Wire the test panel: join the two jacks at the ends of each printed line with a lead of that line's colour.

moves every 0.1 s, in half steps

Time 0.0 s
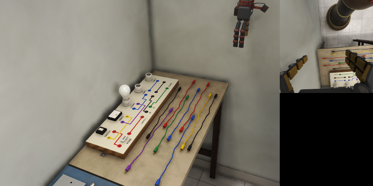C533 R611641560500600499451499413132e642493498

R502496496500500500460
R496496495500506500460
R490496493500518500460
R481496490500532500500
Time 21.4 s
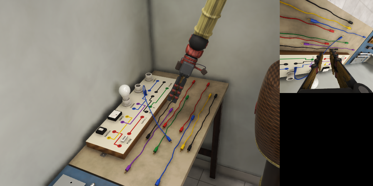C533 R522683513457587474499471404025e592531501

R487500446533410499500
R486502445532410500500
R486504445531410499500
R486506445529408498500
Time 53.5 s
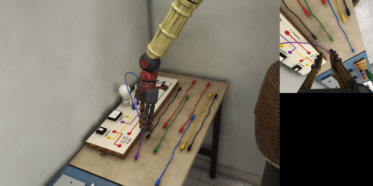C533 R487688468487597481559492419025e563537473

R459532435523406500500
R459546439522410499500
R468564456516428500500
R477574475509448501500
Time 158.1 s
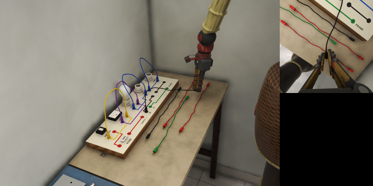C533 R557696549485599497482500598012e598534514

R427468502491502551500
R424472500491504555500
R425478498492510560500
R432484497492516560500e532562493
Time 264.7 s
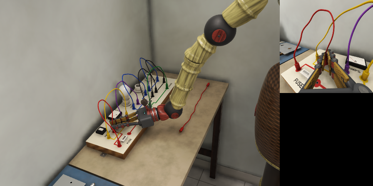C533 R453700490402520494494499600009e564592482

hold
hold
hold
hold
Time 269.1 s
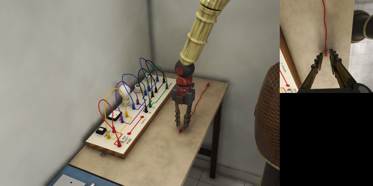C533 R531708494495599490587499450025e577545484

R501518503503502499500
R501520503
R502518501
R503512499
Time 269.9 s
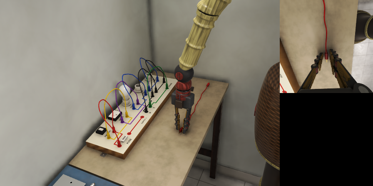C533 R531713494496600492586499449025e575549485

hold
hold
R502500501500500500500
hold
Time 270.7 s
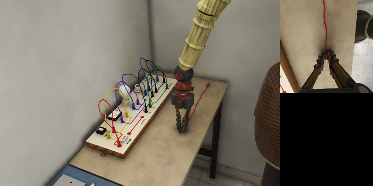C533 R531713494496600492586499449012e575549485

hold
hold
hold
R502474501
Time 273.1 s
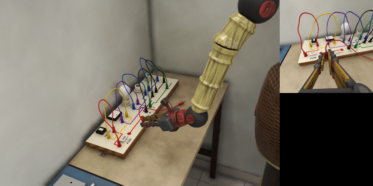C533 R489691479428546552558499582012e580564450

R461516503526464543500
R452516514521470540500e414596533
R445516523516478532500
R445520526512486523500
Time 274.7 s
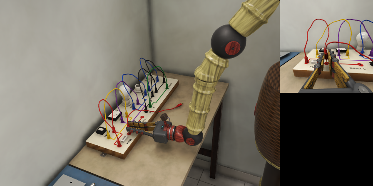C533 R473700483408508537537498593012e565593458

R503508502
R502504501
R502500501
R502500501
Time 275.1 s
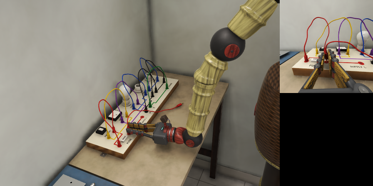C533 R473702483407508537537498593012e565595458

hold
R504500500
R504504500
R503510502
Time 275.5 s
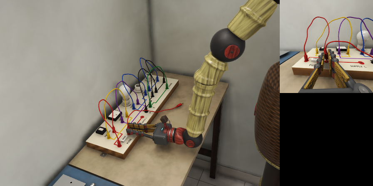C533 R473702483407508537537498593012e565596458

R503510502
hold
hold
hold
R503498502
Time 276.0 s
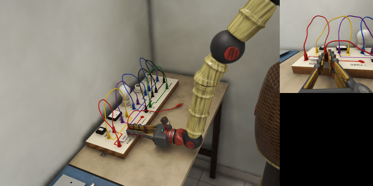C533 R473704483407508537537498593012e565597458

R503498502498500499510
R503498502500500500507
hold
hold
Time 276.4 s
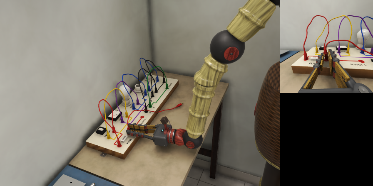C533 R473704483407508537537498593018e565597458

R502496501
hold
R502494501499500497500
R498486503497500494500
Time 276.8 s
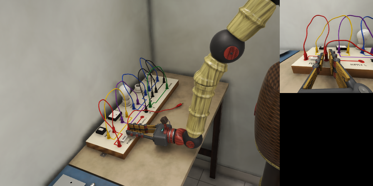C533 R473704483408509537537498593019e565597458

R495476504493500489500
R495470504492500486500
R498470503492500486500
R501482503496500491500
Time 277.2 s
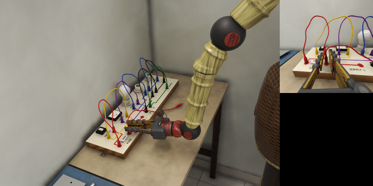C533 R472699484409519536537500593019e565586459

hold
R502498501
R502496501500500500488
hold
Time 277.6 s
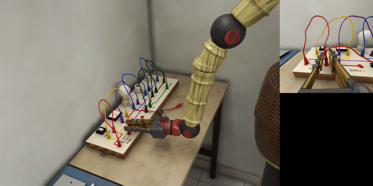C533 R471699484409520536537499593019e565584459

R504496500
hold
hold
hold
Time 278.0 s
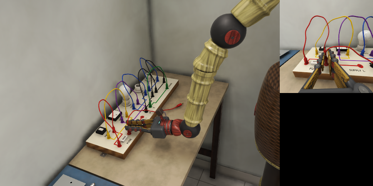C533 R471699484409520536537499593010e565584459

hold
hold
R502498501
R504504500
R505514499
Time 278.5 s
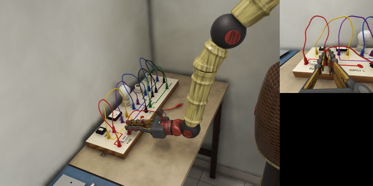C533 R471699484409520536537499593009e565584459

R507526500
R510534499
R513540498
R514540499
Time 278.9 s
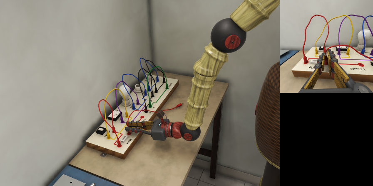C533 R471700484409517537537499593009e564589459

R514542499
R514542499496500491500
hold
hold
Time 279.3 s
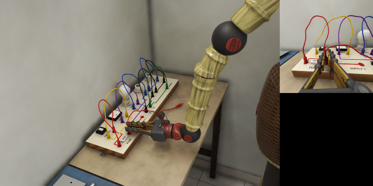C533 R471701484408515537538500593009e564591459

R509520501
R503502502495500488511
R503498502
hold
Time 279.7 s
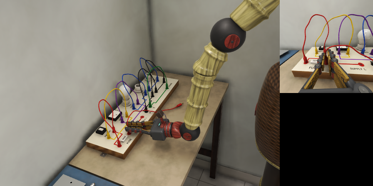C533 R471700484409519537538499593009e564587459

R504498500
hold
hold
hold
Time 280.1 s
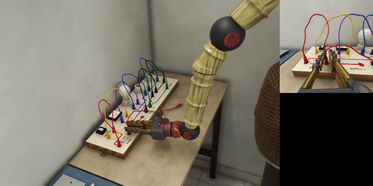C533 R471700484409520537538499593020e564586459

hold
hold
hold
R525494494498500499505
R548488486491504499500
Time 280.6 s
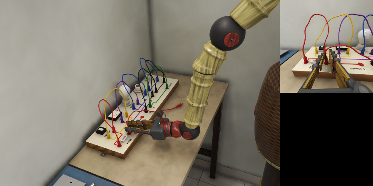C533 R472700484409520537538500593020e564585459

R565478487469514501500
R564468493450526503500
R558466499437536505500
R550470506434540506500
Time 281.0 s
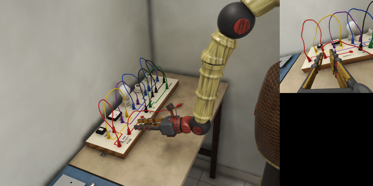C533 R485696482415531543551526582025e569572454

R541472510433544507500
R539472513434548510500
R536472514436552511500
R536472514437554512500
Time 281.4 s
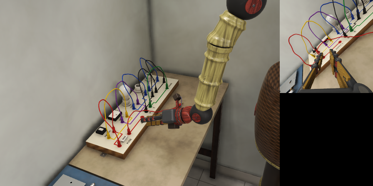C533 R493691484428548550569559543025e574557453

R532474516438556515500
R533476519442560517500
R533480524445564519500
R531480527447566520500
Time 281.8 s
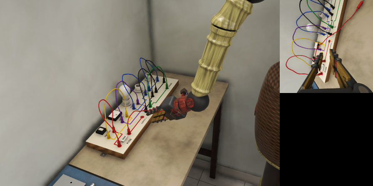C533 R499687488443562553567573487025e579547454

R531484530448570521500
R529484533451572520500
R533488535455574522500
R531488539458576524500
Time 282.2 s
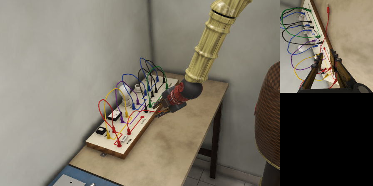C533 R505685494459574554537567436025e581540458

R531492541461578523500
R530492543463580524500
R531494546465582524500
R533496547468582523500
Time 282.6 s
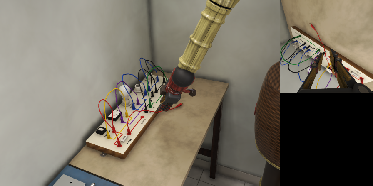C533 R511684502476582551483548414025e581536463

R531498550471584522500
R533500551472586521500
R532502553474588522500
R531502555476588521500
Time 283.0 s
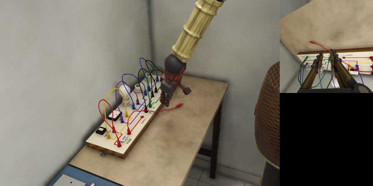C533 R517684513492590543429525434025e579534472

R534504557479588520500
R534504557480590518500
R535510555481590517500
R532512556483590518500
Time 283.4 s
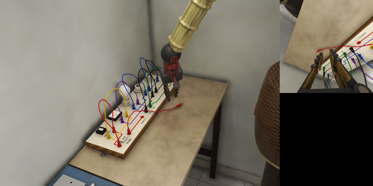C533 R523686524503595531401507488025e578535482

R534516557484592516500
R534520557485592514500
R533532554485592514500
R533544551486588513500
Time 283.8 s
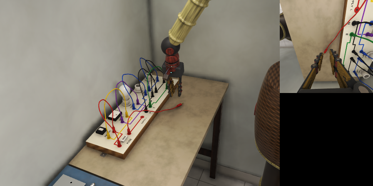C533 R529691535509598516414500550025e578539494

R527560541488572509500
R517572526494552506500
R510566511498530503500
R503544502501514503500
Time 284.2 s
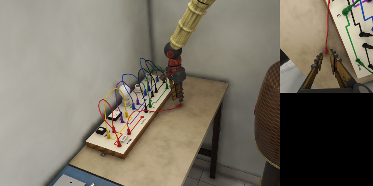C533 R532705541509599506440501580025e576550504

R501518498502504501500
R502504497
hold
hold
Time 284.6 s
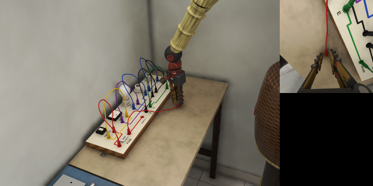C533 R532708541509599506442500581025e576552504

hold
R502500501
R503504499
R504508498
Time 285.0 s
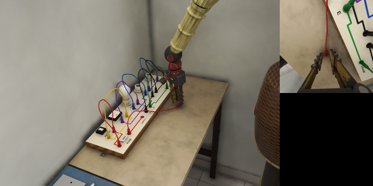C533 R532709541509599506442500581025e575553504

R504508498
R503508499
R503508499501498498500
R503510499
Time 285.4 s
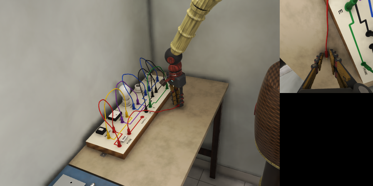C533 R532711541509599506442500581025e575554504

R501510498
R500508500
R500508500
R503508499
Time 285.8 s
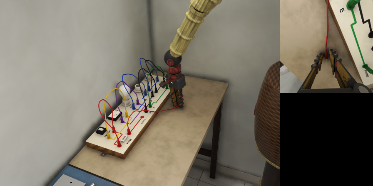C533 R532713541510599507441500581025e574556505

R503496499
R504496498
hold
hold
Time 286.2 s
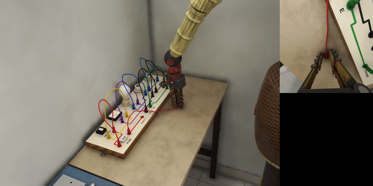C533 R532713541510599507441500581025e574556505

hold
hold
R503498499500500500475
hold
R504498498
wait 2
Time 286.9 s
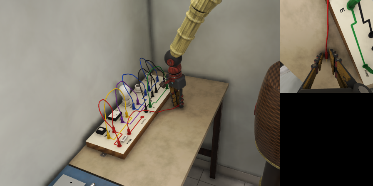C533 R532713541510599507441500581023e574556504

hold
hold
hold
R502496501
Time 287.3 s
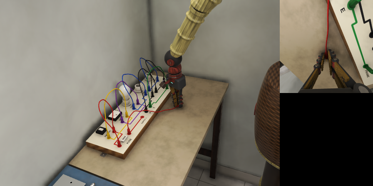C533 R532713541510599507441500581012e574556504

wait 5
R501496498
hold
hold
R503494499
R504476498
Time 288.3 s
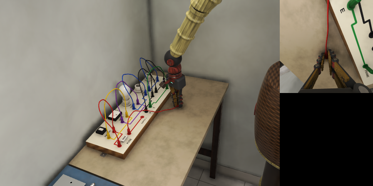C533 R532713541510599507441500581012e574556504

R500452496498502503500
R487428483491504516500
R475418467481508528500
R463428456473510538500
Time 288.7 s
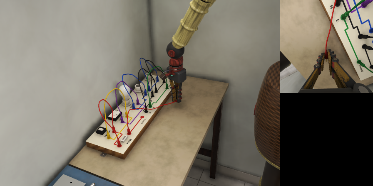C533 R530701537500600501443499582012e579545503

R458444452470512543500
R457462451470514547500
R456468453471516550500
R459476455472518551500
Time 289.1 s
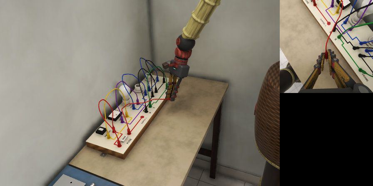C533 R521693527470594483452500588012e590542501

R461480459477520551500
R465488461480524551500e541548485
R466492464481528552500
R467500469484530551500
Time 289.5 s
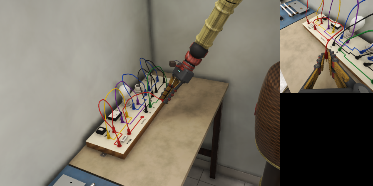C533 R513690519437575478467500594012e599550497

R468504475487532550500e484548512
R470508476491534551500e464556514
R469512477494536550500e453568509
R466514478497536549500
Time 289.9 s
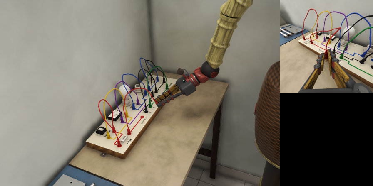C533 R506692514413548491489500599012e594560499

R460512481500532548500e429592495
R454512484502530545500
R440518495504524537500
R434518501503518530500
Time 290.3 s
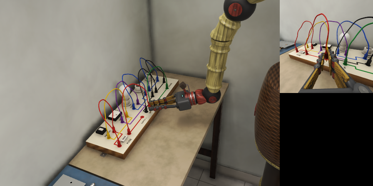C533 R496695512403520510510499600012e582578495

R447516504502510520500e437564498
R469514501501504510500
R487506502
hold
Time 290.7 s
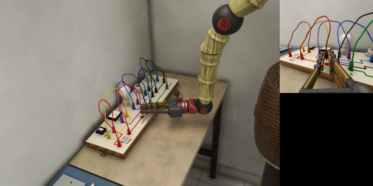C533 R488698513402511514514499599012e574588494

hold
hold
R500498500
hold
